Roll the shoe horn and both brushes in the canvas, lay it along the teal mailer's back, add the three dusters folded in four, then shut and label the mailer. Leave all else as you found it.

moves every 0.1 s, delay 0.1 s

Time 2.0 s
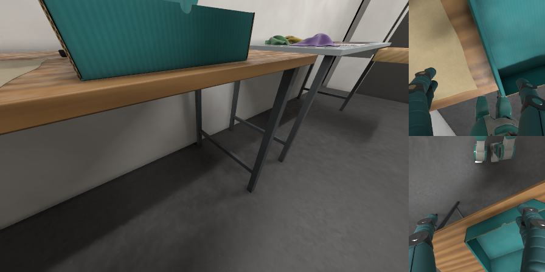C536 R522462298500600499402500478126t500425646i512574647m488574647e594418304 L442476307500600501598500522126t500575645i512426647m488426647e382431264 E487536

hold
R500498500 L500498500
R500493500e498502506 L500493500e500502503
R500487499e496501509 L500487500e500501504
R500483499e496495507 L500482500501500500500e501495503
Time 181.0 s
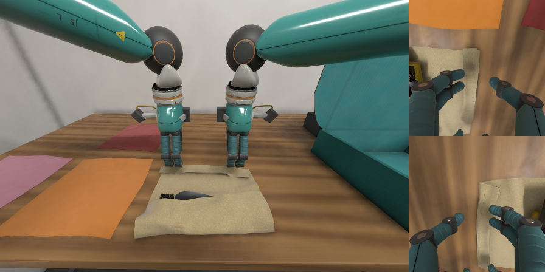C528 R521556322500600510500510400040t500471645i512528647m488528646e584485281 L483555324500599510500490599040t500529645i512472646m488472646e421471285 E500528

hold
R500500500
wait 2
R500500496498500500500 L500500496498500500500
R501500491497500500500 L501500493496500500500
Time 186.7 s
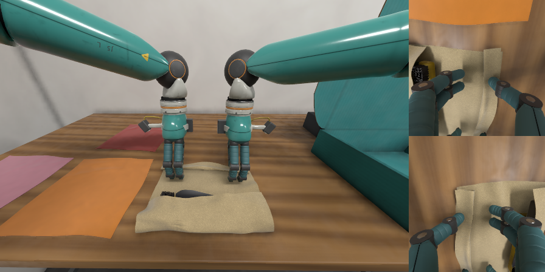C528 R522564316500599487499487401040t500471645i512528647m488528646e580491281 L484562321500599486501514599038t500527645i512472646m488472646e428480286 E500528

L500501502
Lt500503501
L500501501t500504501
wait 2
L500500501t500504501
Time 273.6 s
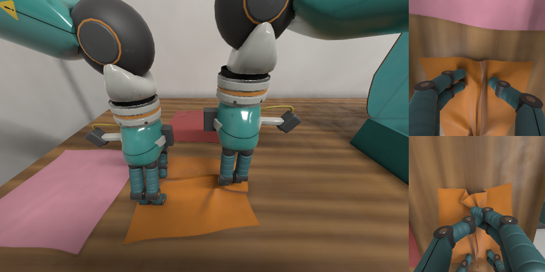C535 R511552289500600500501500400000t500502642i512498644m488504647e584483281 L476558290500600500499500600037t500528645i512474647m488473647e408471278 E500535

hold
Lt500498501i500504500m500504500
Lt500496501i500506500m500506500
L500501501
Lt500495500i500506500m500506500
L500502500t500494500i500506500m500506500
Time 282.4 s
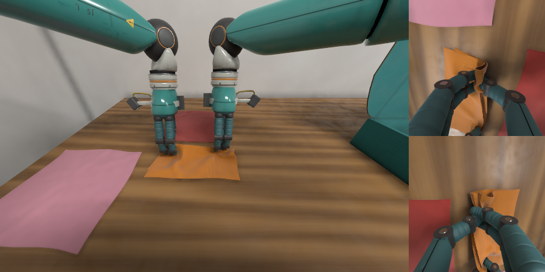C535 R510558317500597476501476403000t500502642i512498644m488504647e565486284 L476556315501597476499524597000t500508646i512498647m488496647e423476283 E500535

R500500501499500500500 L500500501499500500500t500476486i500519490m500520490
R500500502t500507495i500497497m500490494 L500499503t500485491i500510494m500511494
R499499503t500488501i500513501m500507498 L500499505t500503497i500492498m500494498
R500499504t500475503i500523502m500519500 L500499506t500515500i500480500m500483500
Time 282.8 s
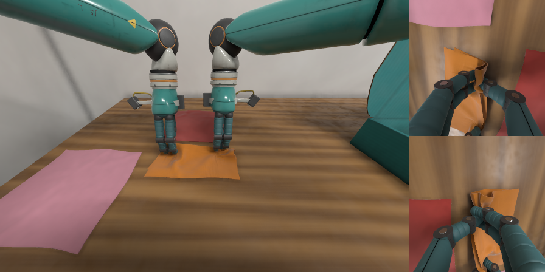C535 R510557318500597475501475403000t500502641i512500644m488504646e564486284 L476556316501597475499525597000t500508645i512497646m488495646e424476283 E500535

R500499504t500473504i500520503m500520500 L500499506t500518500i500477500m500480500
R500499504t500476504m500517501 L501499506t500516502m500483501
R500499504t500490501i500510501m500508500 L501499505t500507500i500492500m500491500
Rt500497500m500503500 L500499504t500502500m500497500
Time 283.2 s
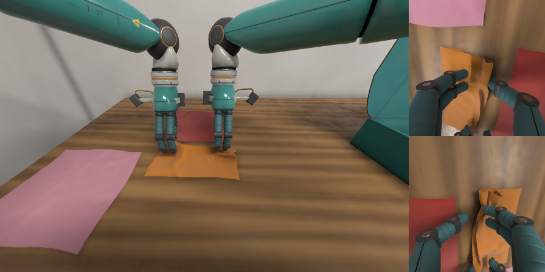C535 R510557320500597475501475403030t500475645i512520647m488523647e563486284 L476556319501597475499525597032t500525645i512476646m488476647e426476283 E500535

R500500501
hold
hold
hold
R500500500502500499500 L500500501502500500500
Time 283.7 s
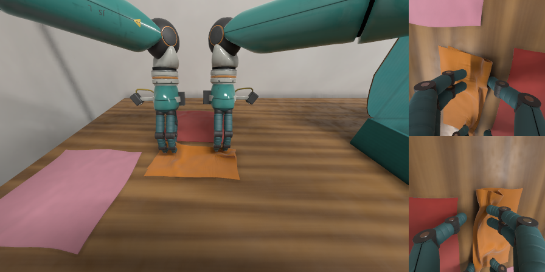C535 R510557320500597475501475403032t500475645i512523646m488524647e562486284 L476555319501597475499525597033t500525645i512476646m488476646e426476283 E500535

R500499501503500499500 L500500503503500500500
R500497502505500500500 L500499505505500500500
R500495502507501500500 L500497506507500500500
R500491500508501500500e514490501 L500492505508500500500
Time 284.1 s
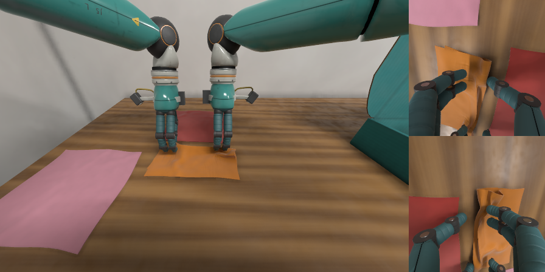C535 R510556321500598481501481402032t500475645i512523646m488524647e566484284 L476555321501598481499519598033t500525645i512476646m488476646e424475283 E500535

R500487499509500500500 L500487505509500500500
R501483498508500500500 L499482503508500500500
R500481496506500500500 L498479500506500500500
R500481494504500500500 L496479496504500500500
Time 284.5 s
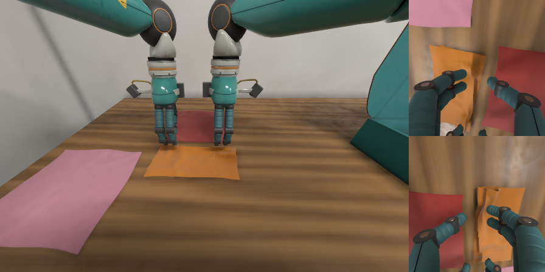C535 R510550320500600494500494400032t500475645i512523646m488524647e572479284 L476549323500600493499507600033t500525645i512476646m488476646e419468282 E500535

R499483492503500500500 L492482492503500500500
R499486489502500500500 L487485488502500500500
R498487486502500500500 L484486485502500500500
R499488485 L482489482
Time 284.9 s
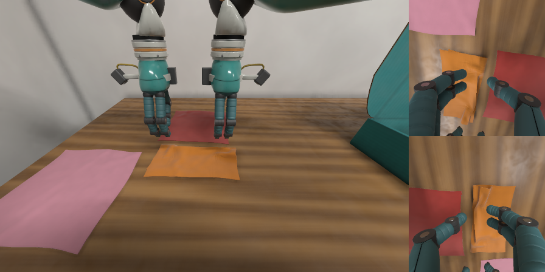C535 R510543316500600498500498400032t500475645i512523646m488524647e576476284 L472541319500600498499502600033t500525645i512476646m488476646e410463279 E500535

R499490486501500500500 L482492481501500500500
R499494489 L486495485
R498496492 L490497489
R499498495500500500500 L495499494
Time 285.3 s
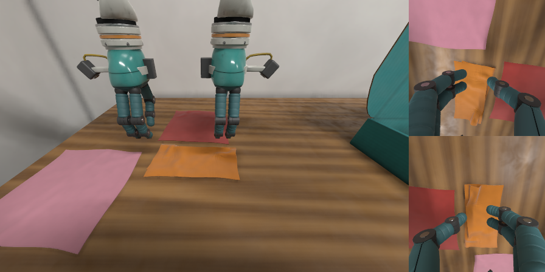C535 R509539311500600500500500400032t500475645i512523646m488524647e578475284 L465538312500600500499500600033t500525645i512476646m488476646e403460276 E500535

hold
hold
hold
R499501500500502500500t500498500i500503500m500502500 L498499500
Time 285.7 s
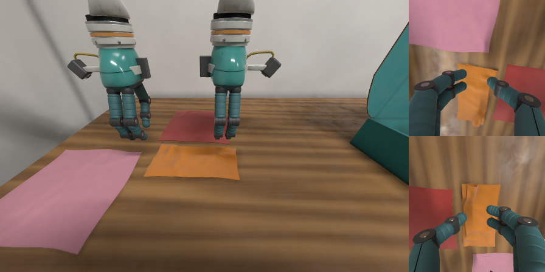C535 R509539310500600500500500400032t500475645i512523646m488524647e578474284 L464538311500600500499500600033t500525645i512476646m488476646e401460275 E500535

R497501500500505500500 L496499501
R496500500500509500500m500502500 L494498501
R495500500500512500500 L492497501
R494500500500515500500 L490496501
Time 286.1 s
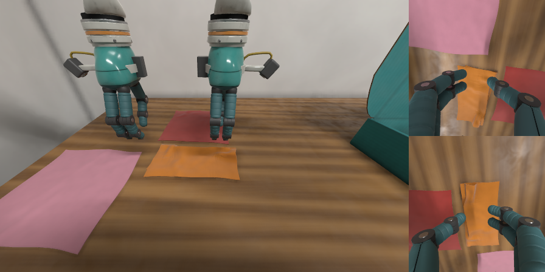C535 R507539310500600500488500401036t500473645i512526646m488526647e577475284 L461537311500600500499500600033t500525645i512476646m488476646e400459274 E500535

R494501500500517500500 L489496500
R494501500500517500500 L489497501e494493496
R493502500500517500500e493499501 L490497501e495494496
R493502500500517500500 L491496501
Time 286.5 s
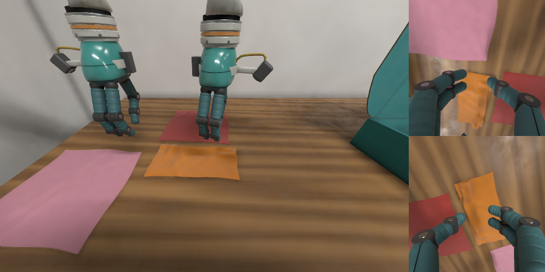C535 R505539310500600500465500406036t500473645i512526646m488526647e575476284 L457535311500600500499500600033t500525645i512476646m488476646e397457273 E500535

R494501500500517500500 L490496501
R494502499500518500500 L490498501
R494502500500518500500 L491497501
R494502500500517500500 L492497501
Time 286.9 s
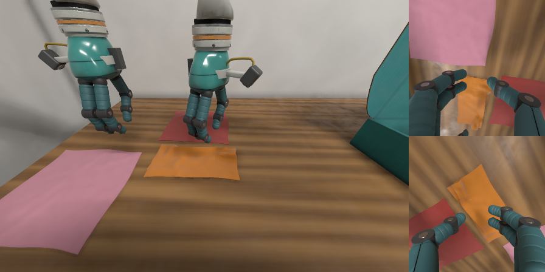C535 R503542313501600500438500422036t500473645i512526646m488526647e572478288 L454536315500600500499500600033t500525645i512476646m488476646e395458274 E500535

R494503500500517500500 L492498501
R494503500500517501500 L492498501
R494503500500517501500 L493498501
R495503499500517500500 L493498501501501501500
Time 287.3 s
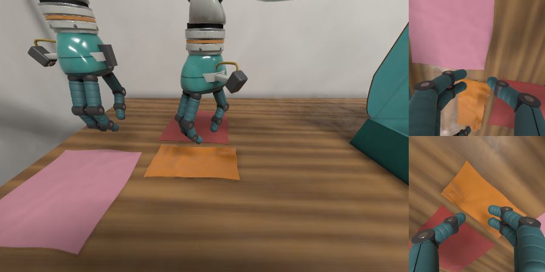C535 R501543313500600500420500440036t500473645i512526646m488526647e570480288 L451535316500600500499500600033t500525645i512476646m488476646e393457273 E500535

R495504499500517500500 L493499501
R494505500500517500500 L494499501500500500500
R494506500500517500500 L494499501
R495507500500517500500 L494498501
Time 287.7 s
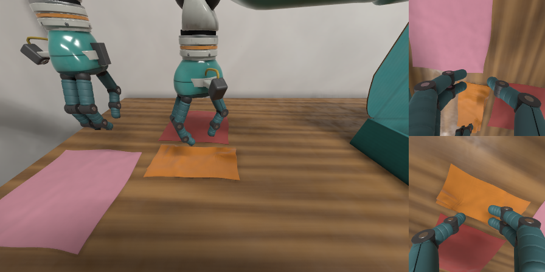C535 R498545313500600500407500464036t500473645i512526646m488526647e567482288 L448534316500600500500500600033t500525645i512476646m488476646e391457271 E500535

R495508500500518500500 L494499501
R495509500500518500500e495504500 L495499501
R495509500500517501500e496504500 L495499501
R496508500500515500500 L496499502
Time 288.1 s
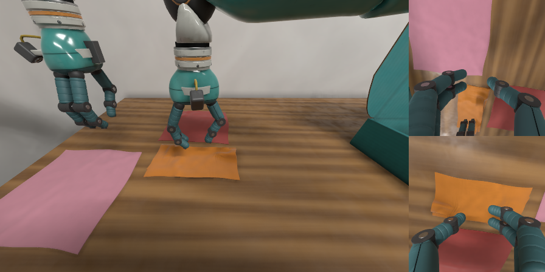C535 R496549313500600500401500490036t500473645i512526646m488526647e565484287 L446534317500600500500500600033t500525645i512476646m488476646e390457270 E500535

R497508500500513500500 L496499501
R497507499500510500500 L497500500
R498504499500507500500
R499502500 L500500501
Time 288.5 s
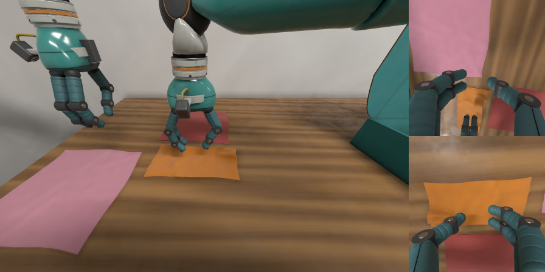C535 R493550309500600499400500504036t500473645i512526646m488526647e562484284 L443531313500600500499500600033t500525645i512476646m488476646e388455266 E500535

hold
L500500500
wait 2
R500502500
R500505500
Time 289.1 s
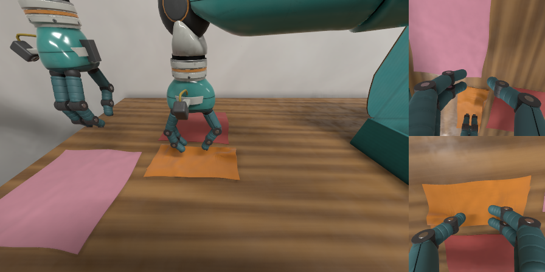C535 R493551309500600500400500505036t500473645i512526646m488526647e562485284 L443531313500600500499500600033t500525645i512476646m488476646e388455266 E500535

R499510499
R499512499
R500512499
R500512499501501501500
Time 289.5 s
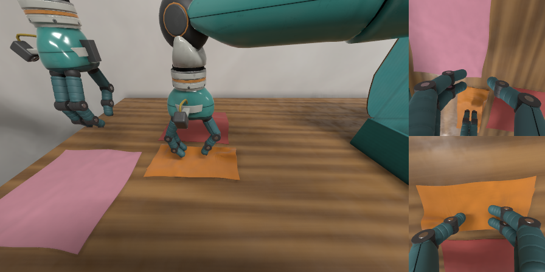C535 R493555309500600499400500505036t500473645i512526646m488526647e562487283 L443531313500600500499500600033t500525645i512476646m488476646e388455266 E500535

R499510500
R500507500500500500500
hold
R500501499
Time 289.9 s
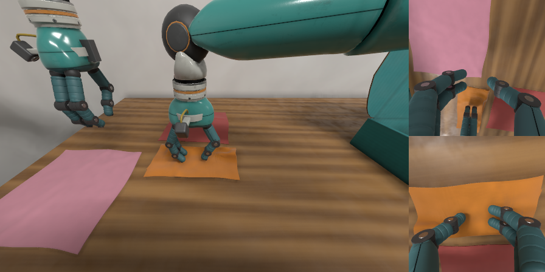C535 R493559309500600500400500506036t500473645i512526646m488526647e561489283 L443531313500600500499500600033t500525645i512476646m488476646e388455266 E500535

hold
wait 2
R500501500
R500502500
R500502500
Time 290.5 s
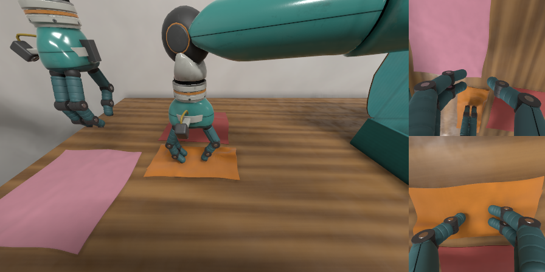C535 R493559309500600500400500506036t500473645i512526646m488526647e561490283 L443531313500600500499500600033t500525645i512476646m488476646e388455266 E500535

hold
R500501500
R500502500
hold
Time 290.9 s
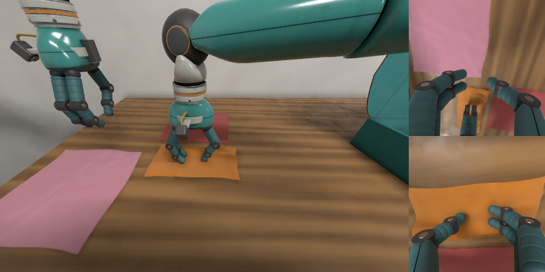C535 R493560309500600500400500506036t500473645i512526646m488526647e561490283 L443531313500600500499500600033t500525645i512476646m488476646e388455266 E500535

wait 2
Rt500504500i500495500m500495500
R500501500
Rt500504500m500495500
R500502500t500504500i500495500m500495500
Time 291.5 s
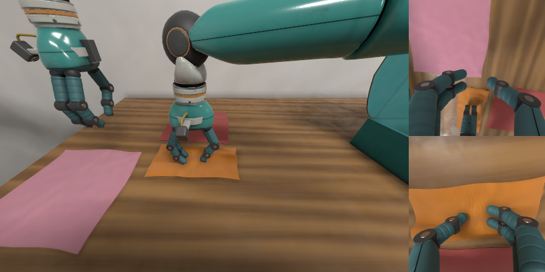C535 R493560309500600500400500506030t500476645i512523646m488523647e561490283 L443531313500600500499500600033t500525645i512476646m488476646e388455266 E500535

Rt500504500i500495500m500495500
Rt500504500m500495500
Rt500504500i500495500m500495500
Rt500504500i500496500m500495500
